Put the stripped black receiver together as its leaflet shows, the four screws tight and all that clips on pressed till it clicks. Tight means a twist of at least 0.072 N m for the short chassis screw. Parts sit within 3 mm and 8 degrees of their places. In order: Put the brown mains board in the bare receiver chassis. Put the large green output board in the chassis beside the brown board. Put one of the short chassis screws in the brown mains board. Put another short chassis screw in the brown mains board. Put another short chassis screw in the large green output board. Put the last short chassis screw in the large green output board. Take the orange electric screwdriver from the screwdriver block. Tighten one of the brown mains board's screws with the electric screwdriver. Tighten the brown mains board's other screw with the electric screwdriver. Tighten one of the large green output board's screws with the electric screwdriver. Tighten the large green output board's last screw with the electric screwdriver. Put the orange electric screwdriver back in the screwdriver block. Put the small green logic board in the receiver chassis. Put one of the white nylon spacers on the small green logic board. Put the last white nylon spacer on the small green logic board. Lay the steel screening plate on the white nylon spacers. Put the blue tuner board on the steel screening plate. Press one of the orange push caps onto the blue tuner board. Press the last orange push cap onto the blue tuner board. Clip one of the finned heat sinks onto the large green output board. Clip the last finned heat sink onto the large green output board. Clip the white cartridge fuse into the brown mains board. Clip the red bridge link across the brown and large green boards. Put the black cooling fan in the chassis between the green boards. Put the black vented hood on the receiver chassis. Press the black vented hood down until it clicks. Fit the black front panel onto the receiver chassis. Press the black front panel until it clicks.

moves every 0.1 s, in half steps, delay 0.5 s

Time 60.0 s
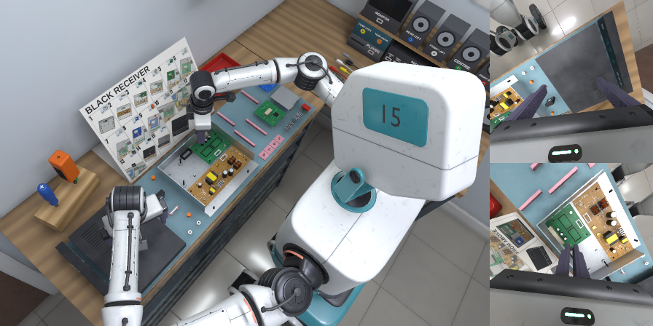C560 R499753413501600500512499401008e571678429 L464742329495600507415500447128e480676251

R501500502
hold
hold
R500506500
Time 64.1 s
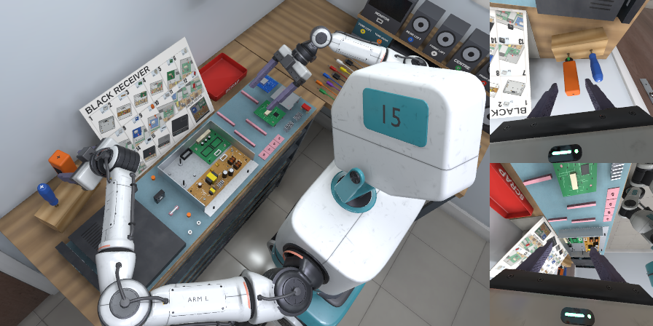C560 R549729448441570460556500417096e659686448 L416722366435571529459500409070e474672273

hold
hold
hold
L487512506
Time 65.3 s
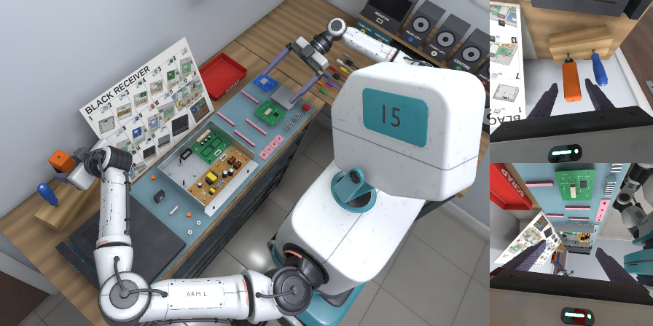C560 R560726455437557448564500423128e663687446 L410729369436571529459500409070e473675277

hold
hold
L500500500500500500460
L500500500500500500460
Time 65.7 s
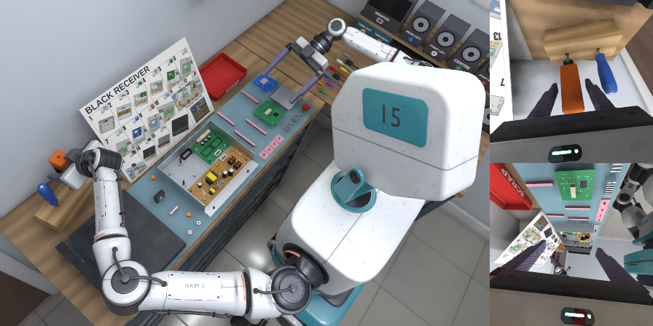C560 R560726455437557448564500423128e663687446 L403736372436571529459500409070e472679283

L501500502500500500460
hold
L500500500500500500460
L500500500500500500460
L500500500500500500490
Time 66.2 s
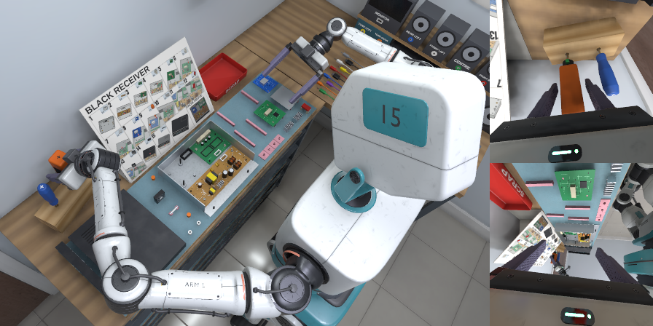C560 R560726455437557447564500423128e663687446 L402737373435571529459500409070e472680283

L500500500500500500490
L500500500500500500490
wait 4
L500480500
L500454500e502476496
L500420500e503462498
L505400497e506458494
L521402484
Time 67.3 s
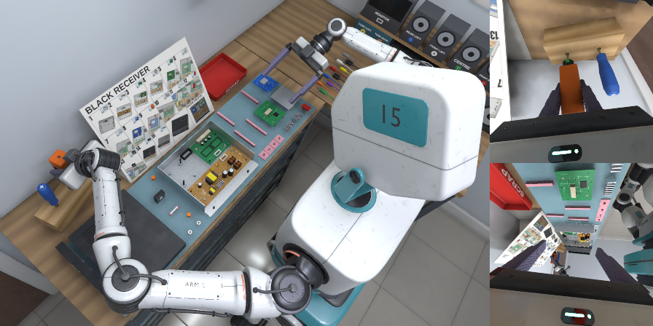C560 R560726455437557447564500423128e663687446 L403737373435571529459500409042e472680283

L542418469
L566452455500502500500
L589484450500508500500
L605500464500518500500e515500424
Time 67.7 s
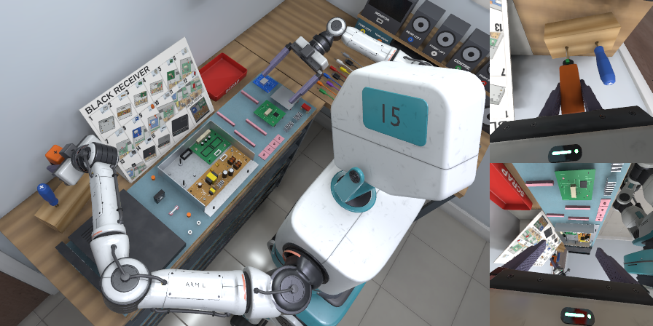C560 R560726455437557447564500423128e663686446 L403728373436571529459500409042e473675283

L613502485499528498500
L618504503499536498500
R500502500 L620506513499542498500
L622506520502544499500
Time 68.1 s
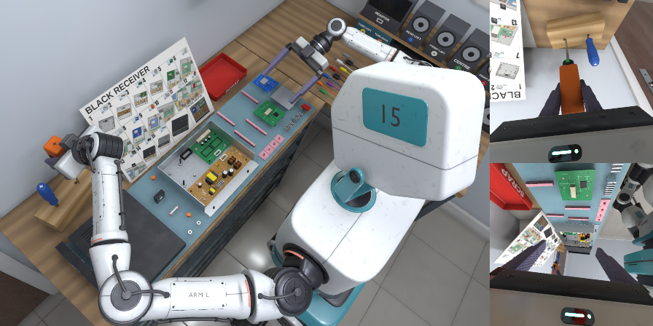C560 R560726455437557447564500423128e663687446 L412711367436571529458500409042e474669274

L623506521501546497500
L623506521499546498500e509502480
L624506520500546500500e507498486
L624504520500546500500e504500491
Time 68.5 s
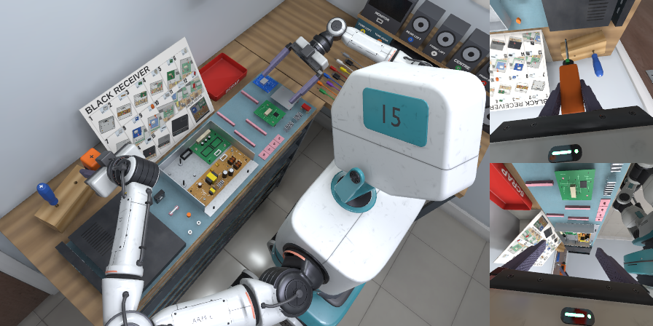C560 R560726455437557447564500423128e663687446 L436711362442570541441499419042e478671259

L624506520499546498500
L626510519501546497500
L621514518502544499500
L603532513500538500500
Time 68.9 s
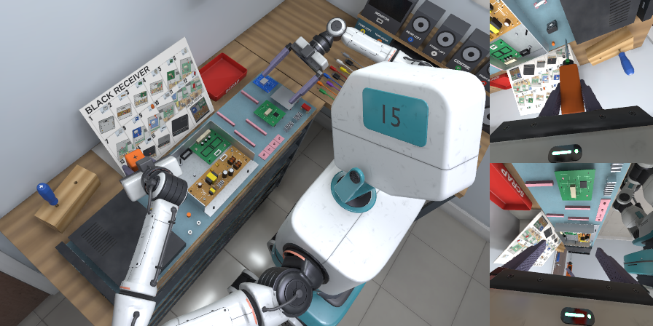C560 R560726455437557447564500423128e663687446 L462713366460571558418500443042e480672253

L579548509500530500500e492508517
L544548505502518499500e496510509
L514538500
L502522499499500498500
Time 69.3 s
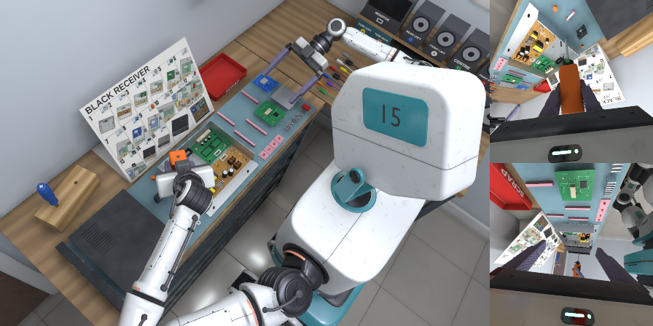C560 R560726455437557447564500423128e663687446 L489714371482571568403500474042e480672253

hold
hold
hold
L500504500
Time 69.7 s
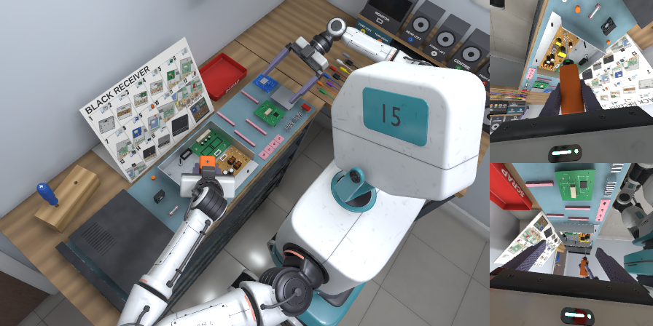C560 R560726455437557447564500423128e663687446 L506723373497570571400499496042e478674256

L500512500
L500512500
L500508500
L499508498
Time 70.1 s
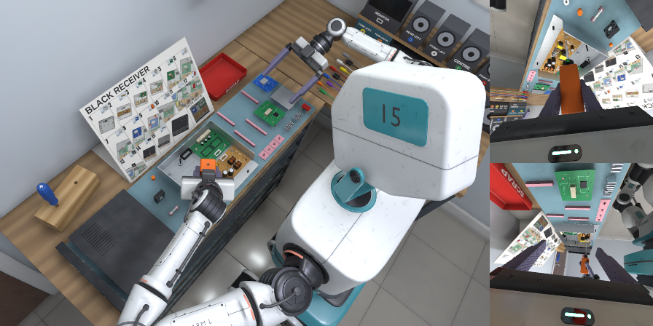C560 R560726455437557447564500423128e663687446 L507726373497571571400500496042e478675256

L500508500
L502510499
L502514499
L499516498
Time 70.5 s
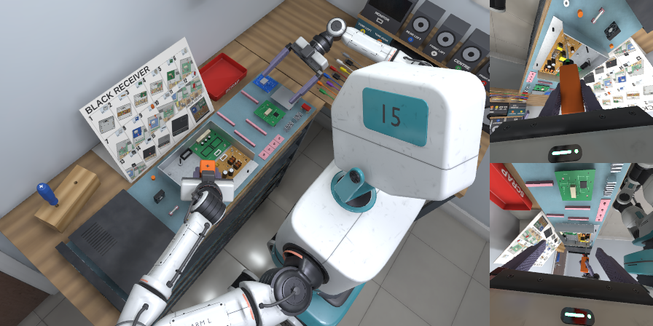C560 R560726455437557447564500423128e663687446 L506728373497571571400500496042e478676257

hold
hold
hold
hold
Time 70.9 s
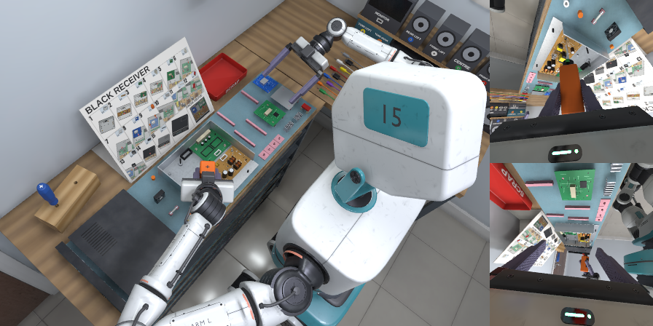C560 R560726455437557448564501423128e663687446 L507729373497570571400500496042e478677257

hold
L500516500
hold
hold
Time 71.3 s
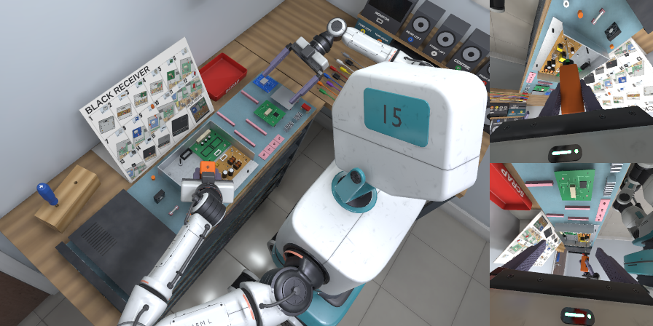C560 R560726455437557448564501423128e663687446 L507729373497570571400500496042e478677256

hold
L499516498
hold
hold
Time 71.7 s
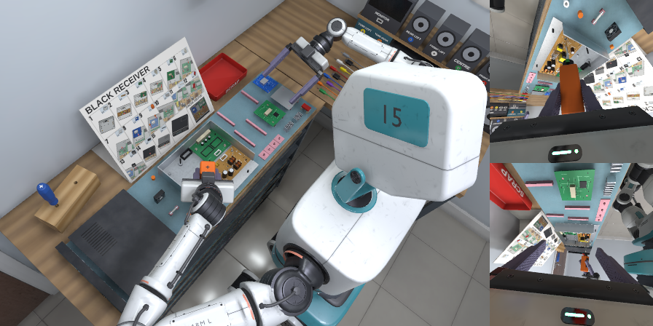C560 R560726455437557447564501423128e663687446 L507729373497570571400500496042e478677257

hold
L500516500
hold
hold
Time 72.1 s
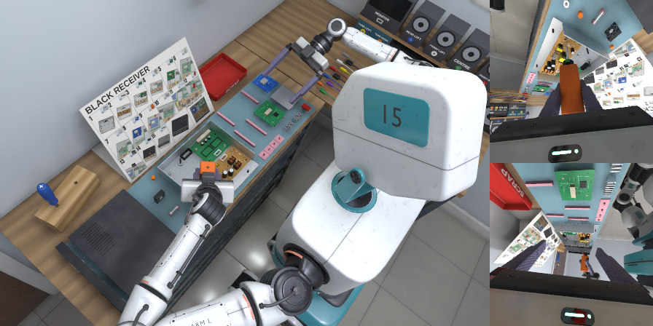C560 R560726455437557447564501423128e663687446 L507730373497570571400500496042e478677257

hold
hold
hold
hold
